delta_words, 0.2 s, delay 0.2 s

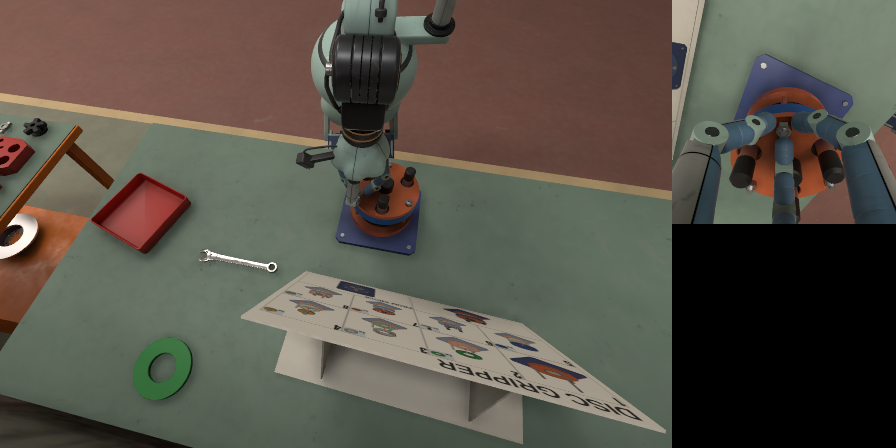R 32 493 336, 1 100 0, 29 0 96, 18, tips 0 -17 146, 15 8 146, -15 9 146. Base. Camera 614, -2 88 48, 100 2 0

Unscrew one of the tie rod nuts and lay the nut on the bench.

R up 2 cw 39 open 1t500499500i500500500m500500500
